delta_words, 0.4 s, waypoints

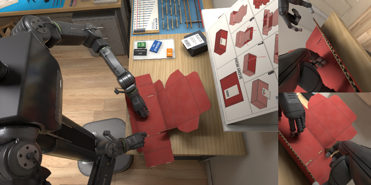R -90 844 152, 10 99 5, 89 -11 45, 41, tips 13 2 99, 13 76 99, 5 36 62, -8 34 55, -18 33 50. L -81 907 331, 26 96 5, -27 2 96, 66, tips 12 0 105, 17 -78 106, 3 -79 106, -10 -79 102, -24 -80 90. Base. Camera 1723, -9 90 43, 99 10 0

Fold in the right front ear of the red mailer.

R left 62 down 24 near 54 tipaway 0 open 1t501500500i500500500m500500500r500500500l500500500 L left 1 down 10 away 1 tipaway 0 close 15t505489501i502506500m500500500r500499500l500500500 B500500500
